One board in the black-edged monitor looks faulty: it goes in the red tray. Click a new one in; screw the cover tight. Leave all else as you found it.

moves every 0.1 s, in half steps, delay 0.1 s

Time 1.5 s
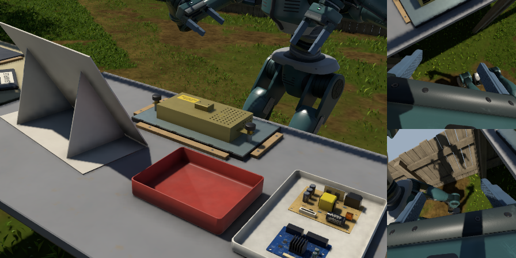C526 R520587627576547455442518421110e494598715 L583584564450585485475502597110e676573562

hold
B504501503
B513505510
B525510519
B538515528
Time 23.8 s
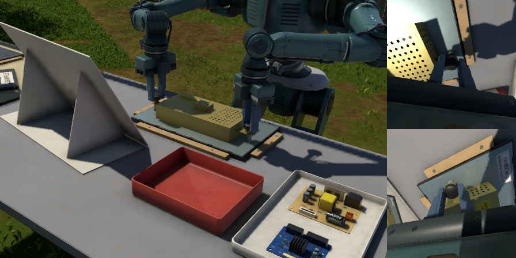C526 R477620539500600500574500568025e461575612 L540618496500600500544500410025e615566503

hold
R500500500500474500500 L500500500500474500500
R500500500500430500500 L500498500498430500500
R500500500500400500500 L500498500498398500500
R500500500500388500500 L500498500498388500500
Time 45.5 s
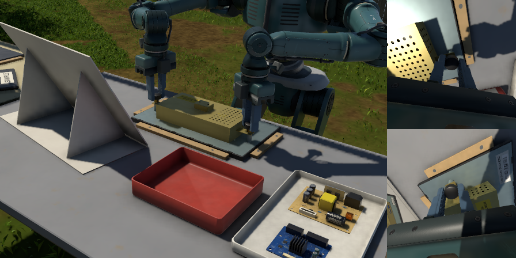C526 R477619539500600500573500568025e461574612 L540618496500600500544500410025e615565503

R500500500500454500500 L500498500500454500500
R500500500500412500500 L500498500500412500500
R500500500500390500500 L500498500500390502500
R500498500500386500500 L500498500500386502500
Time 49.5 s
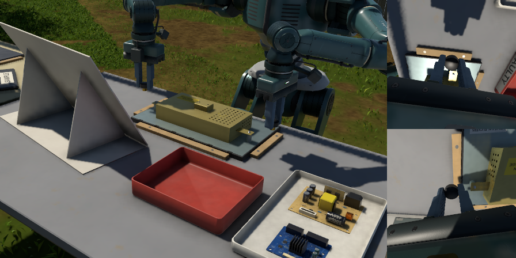C526 R466615551500600500589500455025e454563623 L554613489500600500431500427025e626571504

R472524530500532500500 L539524483500530500500e538504505
R481540520500530500500 L526540488500528498500e523512506
R489550510500526500500 L514550493500526500500
R495550503500522500500 L504552499500522500500
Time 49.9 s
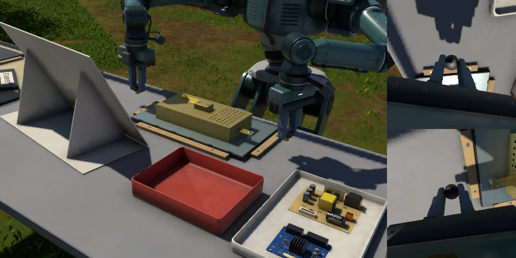C526 R461621556500600500577500436025e453565631 L562619486500600500417500444025e634573505

R500546500500516500500 L502548500500516500500
R500534500500508500500 L498534500500510500500
R500518500500504500513 L498518500500504500513
R500506500 L500506500
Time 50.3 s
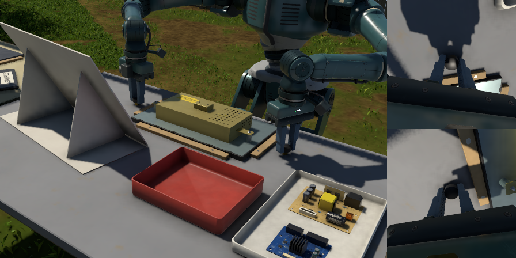C526 R461630557500600500570500429025e453569631 L562628486500600500412500453025e635576506

hold
hold
hold
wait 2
R500500500500546500500
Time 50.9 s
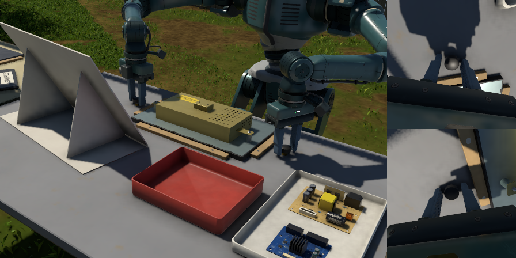C526 R461630557500600500570500428038e453569631 L562629486500600500412500453038e635577506

R500500500500592500500e500500502 L500500500500502500500
R500500500500612498500
R500500500500614498500 L500500500500504500500
R500500500502614500500
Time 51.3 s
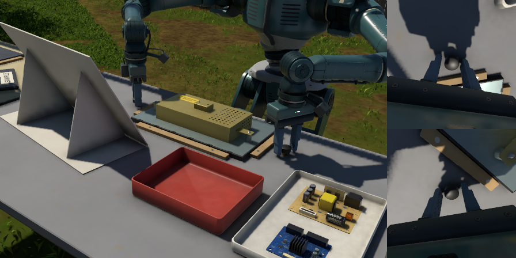C526 R461630557500600500514500401038e453569631 L562629486500600500411500454038e635577506

R500500500502614500500 L500500500500504500500
R500500498500614500500
R500500500500616500500 L500500500500502500500
R500500500500614500500 L500500500500504500500
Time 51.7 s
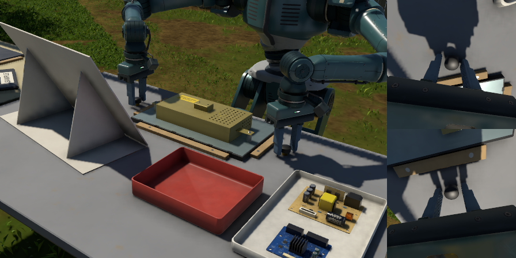C526 R461630556500600500436500423038e453571631 L562629486500600500410500456038e635577506

R500496500500608500500e500498502 L500496500
R500476498495574497500 L500476498494508499500
R500450498488538497500 L501454496491514496500
R501422496482522498500 L503442497485520494500
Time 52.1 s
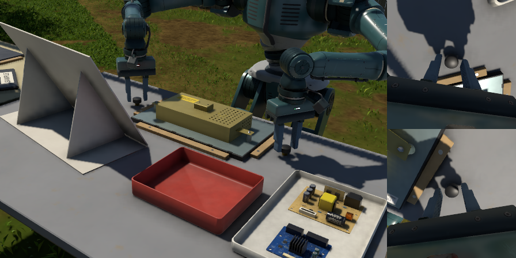C526 R461627556501600497403500477038e453571632 L562625486501600497408500461038e635576506

R504404493478522497500 L503440495481526493500
R513408489474524496500 L508450494479528495500
R525430482474526498506 L508466492479528495500
R544458472475526500500 L508476492479528495500
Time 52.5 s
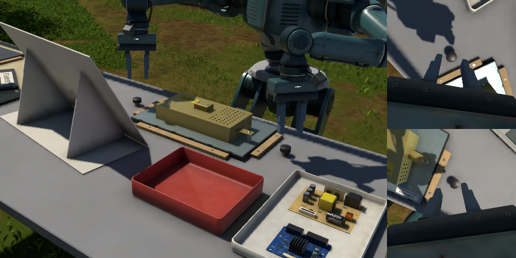C526 R463608554501598480400500494038e452565638 L563614484503598483402499479038e635570505

R559478463475526500508 L508480492476528496500
R568494459475524500500 L508482492478528498500
R573500457475526502504 L508482494478528498500
R575504457474526504500 L508484494477528500500
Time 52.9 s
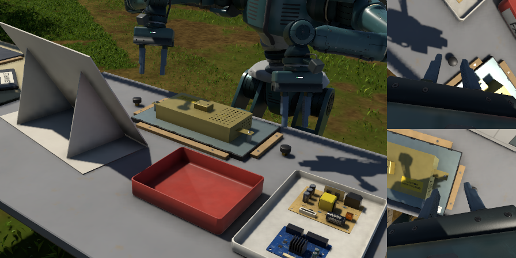C526 R475604546495593463401500513053e452566637 L565610483500594466400500499038e639568505

R575504457474526506505 L508486494477528502500
R574504459476526506500 L506486493479528503500
R572502458475526508505e522514427 L506486493478528505500
R570502458475526508500 L506486493478528505500
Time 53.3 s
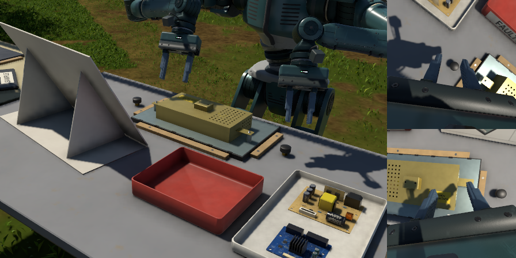C526 R491605537482584449405500532062e455570626 L566606481490587452402500520038e646567507

R572500458477526511505 L507486496480528507500
R572502460479526511500 L505484495480528507500
R569500462479526511500e559506406 L503484495479526509500
R559500470481522510500e554488419 L503486497483522508500
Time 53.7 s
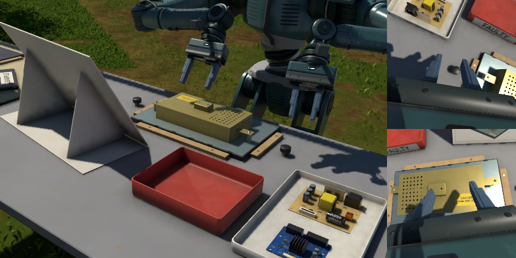C526 R506605529466572440413499549068e463574608 L567603480475577442408500540038e655566510

R543498478485516509500e540474440 L502492499488518505500
R522500487493508504500 L500494500
R507500496498502501503 L500498500498502501500
hold
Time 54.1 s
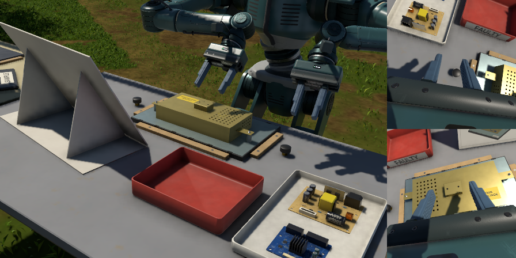C526 R514605524456565438418500558068e472571594 L568601480466572439413500549038e662565514

hold
hold
hold
R495510495500500500495e500498500
R492520490500500500487e498490500
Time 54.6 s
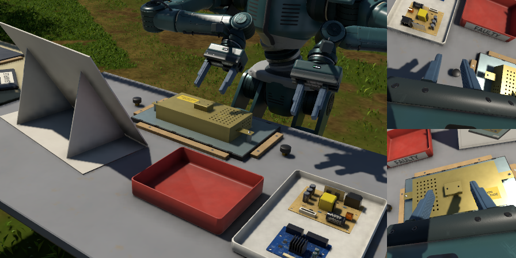C526 R514605525456565438418500558071e472571594 L568601480466572439413500549038e662565514

R488530483e499484498
R486538480e499486498
R488536481e500496498
R491526485
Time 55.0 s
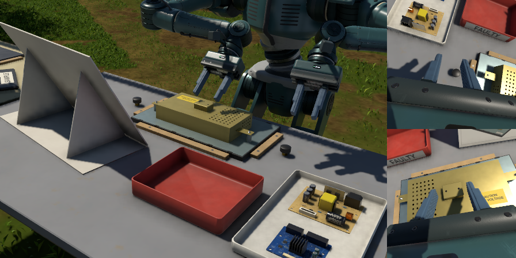C526 R512611521456565438418500558058e472569594 L568601480466572439413500549038e662565514

R492518490
R495512495500500500497
R497506497500500500497
hold
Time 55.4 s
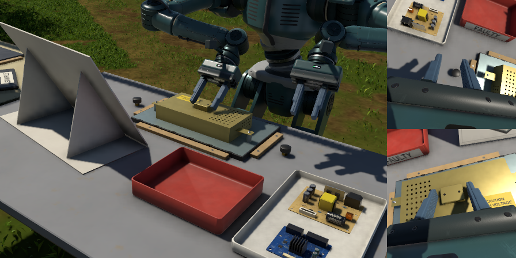C526 R510615519456565438418500558055e472570594 L568601480466572439413500549038e662565514

hold
R500500500500500500460
R500500500500500500460
R500500500500500500460
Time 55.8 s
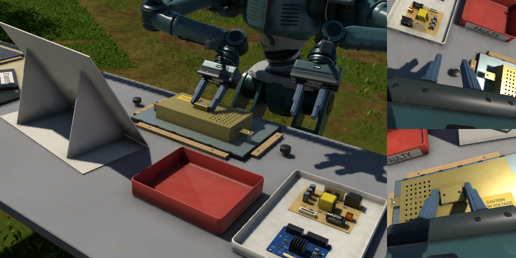C526 R510615519456565438418500557046e472570594 L568601480466572439413500549038e662565514

R500500500500500500490
R500500500500500500490
R500500500500500500490
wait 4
R500496500
R500490500
R500476500
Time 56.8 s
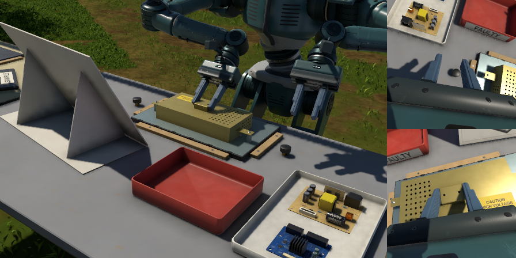C526 R510615519456565438418500558043e472570594 L568601480466572439413500549038e662565514

R500462500
R500448500
R500442500
R500448500
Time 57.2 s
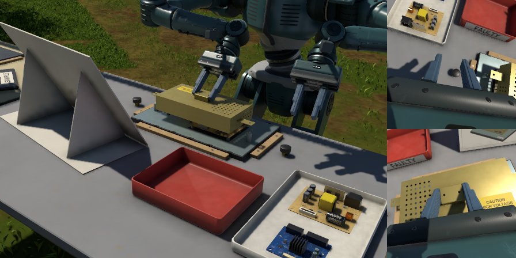C526 R510607519456565438418500558043e471567594 L568601480466572439413500549038e662565514

R500462500
R500478500
hold
hold
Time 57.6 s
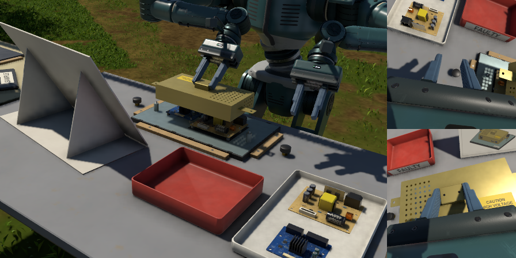C526 R510600519456565438418500558043e471563594 L568601480466572439413500549038e662565514

hold
R478498515 L487500517500502500500
R453496529 L472500536500502502500e479502486
R427494545e447488571 L456500559498504501500e456508479
R414494555e440486590 L445500573496504501503e437514472
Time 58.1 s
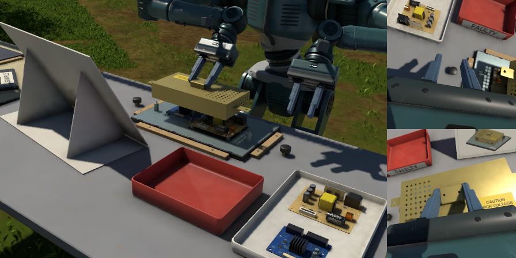C526 R505600522456565438418500557043e467563598 L565602483465572439413500549038e660565512

R407494559e443490603 L438504581498504501500
R405494558e452490608 L438504581498504501500
R402492560 L438504581498504501500
R406494561 L439502579498504501500
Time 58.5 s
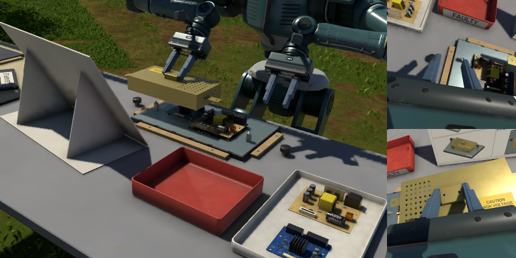C526 R486599534456565438418500557043e455560619 L553602500463570439415500552041e644569506

R405494558 L438502581498504501500e389514491
R405494558 L438502583498504501503e384490493
R404492560 L438502581497504503500e381462499
R404492560 L438502581497504503500e376446508
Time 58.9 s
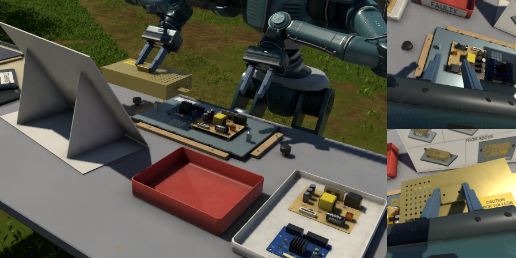C526 R466598546456565438418500557043e451559645 L540602517460568439416500554041e621572504

R405492558 L439502579498504501500e378440519
R407492557 L442502576498504501500e385442529
R422492548 L453502562498504501500e407448532
R444494535 L468502546e437462529
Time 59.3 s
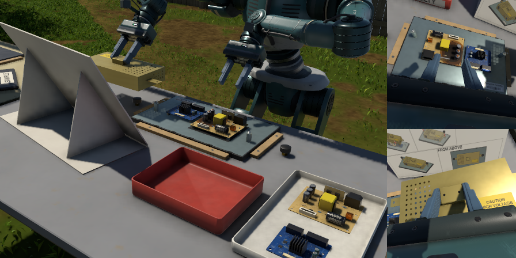C526 R445597559456565438418500557043e454558666 L527603534457566438418500557044e595560508

R470496519 L482500524e465476518
L494500509e488490507
hold
hold
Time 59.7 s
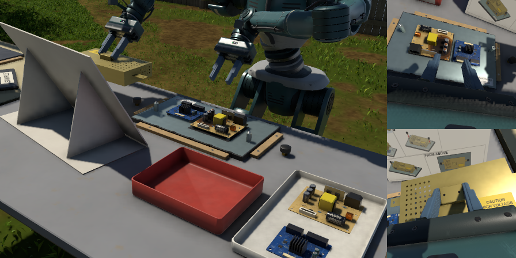C526 R437597564456565438418500558043e456557673 L522603541457565438418500557044e586554512

hold
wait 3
R501498502
hold
hold
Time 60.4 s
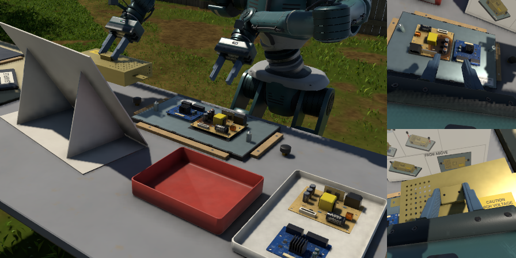C526 R438597564456565438418500558043e456557673 L522603541456566438418500558044e586554512

hold
L501508482e512488495
L502516461e526474488
L501522438e542482482
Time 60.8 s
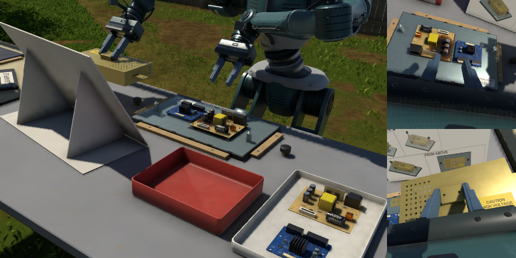C526 R438597564456565438418500558043e456557673 L522604538457566438418500558044e587553511

L502528426
L502532418
L502534420
L499536438
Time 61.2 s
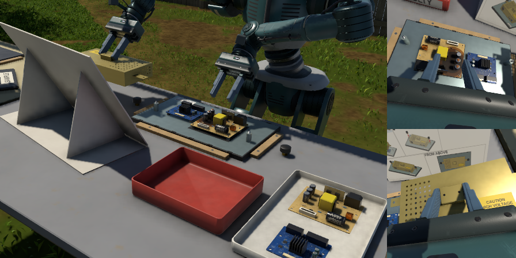C526 R438597564456565438418500558043e456557673 L522611522457566438418500558044e597552507

L496536458
L494536474
L495534486e496512501
L495526495e491506502
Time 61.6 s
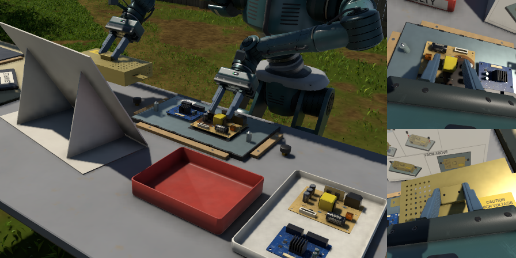C526 R438597564456565438418500558043e456557673 L521618514457566438418500557044e602556505

L497514497e496504501
Le500504500
hold
L500500500500500500460
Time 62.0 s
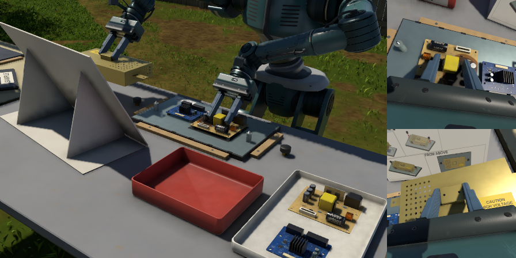C526 R438597564456565438418500558043e456558673 L521621513456565438418500558044e601557505

L500500500500500500460
L500500500500500500461
hold
hold
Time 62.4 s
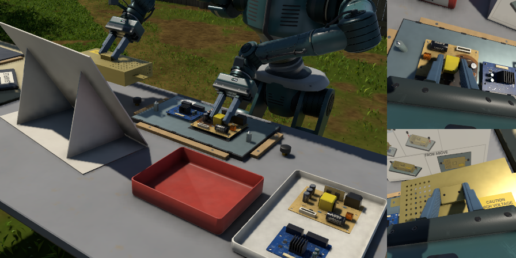C526 R438596564456565438418500558043e456558673 L521621513457566438418500557031e601558505

hold
L500496502
L500492502
L500486502
L500476502
L500464500
L500450498
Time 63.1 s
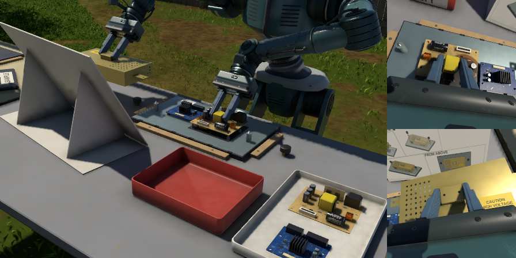C526 R438596564456565438418500558043e456558673 L521619513456566438418500558031e602556505

L500448500
L502462500
L500480500
hold
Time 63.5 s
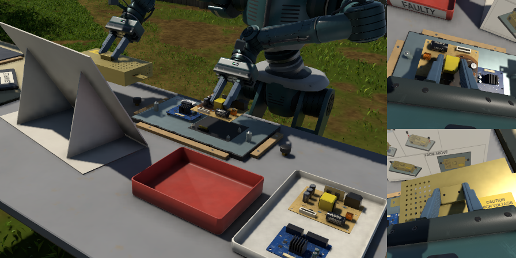C526 R438597564456565438418500558043e456558673 L521609513456566438418500558031e603551505

L500498500
hold
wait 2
L497498479
L493496455e517490496
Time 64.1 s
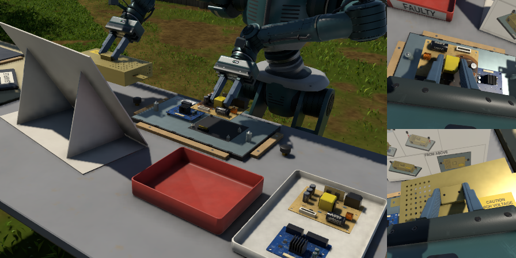C526 R438597564456565438418500558043e456558673 L521609513456566438418500558031e604551505

L489496429e526490494
L487498412e528496495
L486500400e524502496
L486498400500500500500e519500497
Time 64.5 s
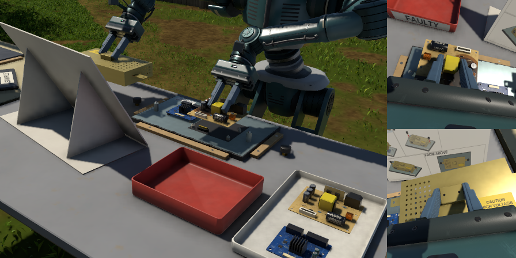C526 R438597564456565438418500558043e456557673 L518608499457566438418500558031e608550504

L486498400e511498499
L484498399500500500500
L484496399
L484498401500500500500
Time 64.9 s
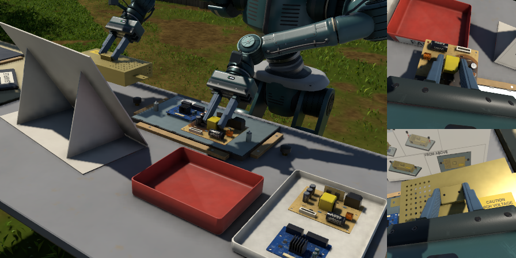C526 R438597564456565438418500558043e456557673 L515608477457566439418500557031e610550504

L484498399
L484500401500500498500
L485502403
L486504418e459516508
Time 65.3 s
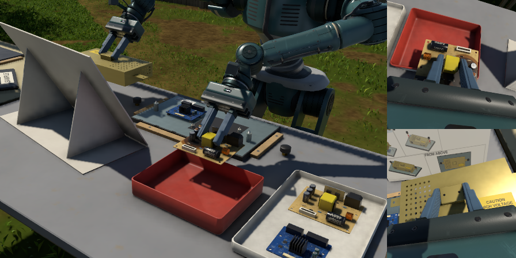C526 R438597564456565438418500558043e456557673 L511608456457567439418500557031e606553504

L490514448e471512509
L495518480
L499516498
hold
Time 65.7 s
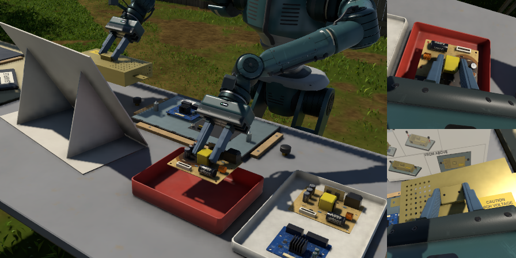C526 R438597564456565438418500558043e456557673 L509611444457567439418500557031e600556506

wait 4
L500498502
hold
hold
hold
L499512498
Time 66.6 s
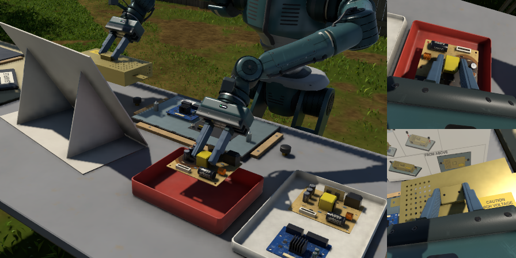C526 R438597564456565438418500558043e456557673 L509612444457567439418500557031e600556506

L499528496
L499546498
L500554498
L500548500
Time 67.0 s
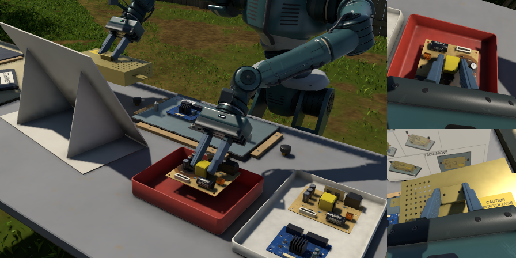C526 R438597564456565438418500558043e456557673 L509619443458567439418500557031e598560506

L500534500
L500522502
L500512500500498500513
L502508500
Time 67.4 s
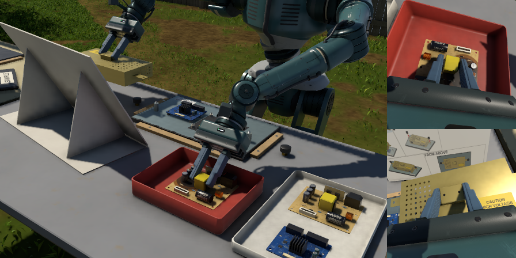C526 R438596564456565438418500558043e456557673 L508626443457566439418500557033e597565507

hold
hold
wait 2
L501480502
L505458505
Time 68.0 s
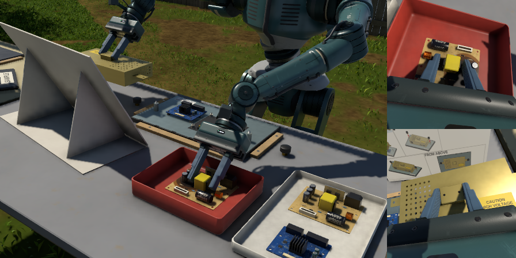C526 R438597564456565438418500558043e456557673 L509627443458567439418500557044e596565507

L508436508
L513428507500500500503
Re498500500 L528434503e542454488
L550452498500500500506e557460488
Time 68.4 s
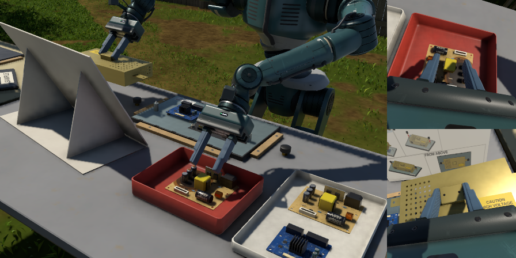C526 R438597564456565438418500558043e456557673 L510615445458567439418500557047e601558505

L577472490
L597490485500500502507
L606500481
L606500481500500502506
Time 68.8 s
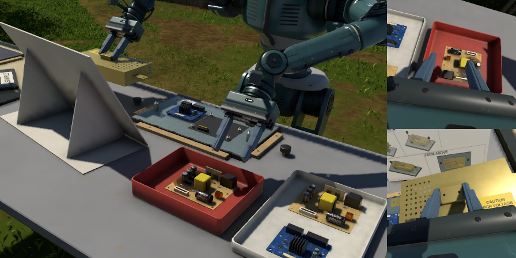C526 R438597564456565438418500558043e456557673 L525608443458566438418500557060e617552503

L608500482e593492507
L608500482500500500507
L608500482
L606502481500498502506
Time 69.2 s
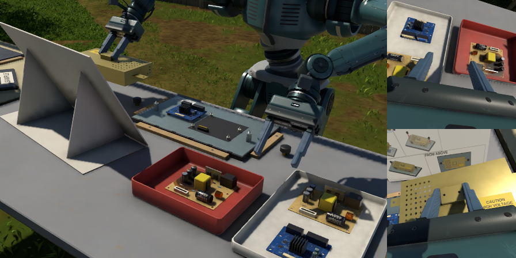C526 R438596564456565438418500558043e456557673 L548608439457565438418500557073e637551504

L604504481
L595510483e567502527
L565520489498500500500e543504519
L534528494e518506509
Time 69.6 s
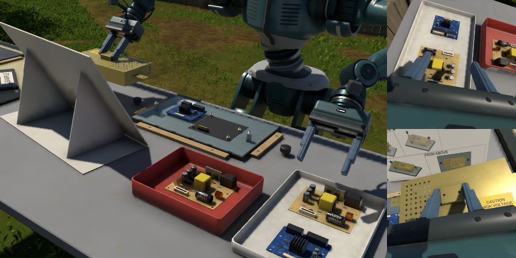C526 R438597564456565438418500558043e456557673 L570608435457565437417499556079e654553509

L513522497
hold
L500502500
hold
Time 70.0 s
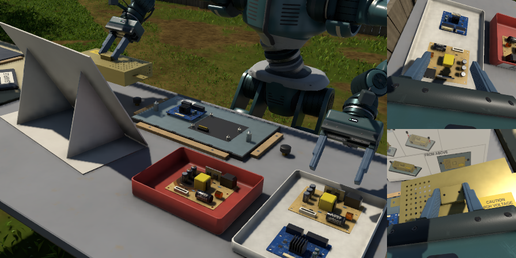C526 R438597564456565438418500558043e456557673 L574612434457564436417500556079e656554510

L498502500500500500476
L496512491
L490524481500502500468
L487536476
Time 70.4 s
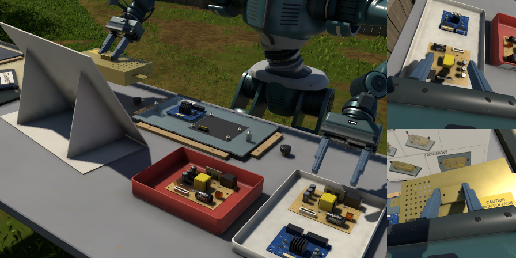C526 R438596564456565438418500558043e456557673 L574614432457564436417500556062e655554510

L489540479
L492538483
L495532488
L497522495
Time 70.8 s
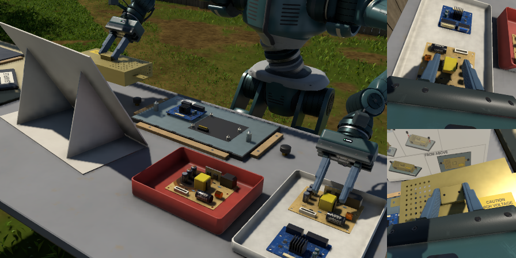C526 R438597564456565438418500558043e456557673 L571622428457564437418500557044e649557507

L499512498
L498506500
hold
hold
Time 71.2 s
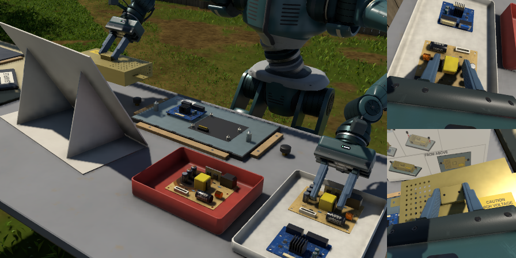C526 R438597564456565438418500558043e456557673 L571625428457564437417500556044e648559507

L502500500500500500460
L502500500500500500460
L502500500500500500460
L500500500
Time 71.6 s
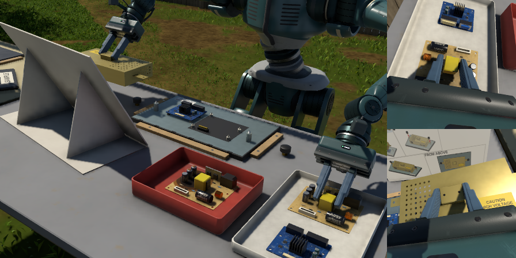C526 R438597564456565438418500558043e456557673 L571625428457564437417500556032e648559507

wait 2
L500488500
L500472500
L500454500
L500448500e507472504
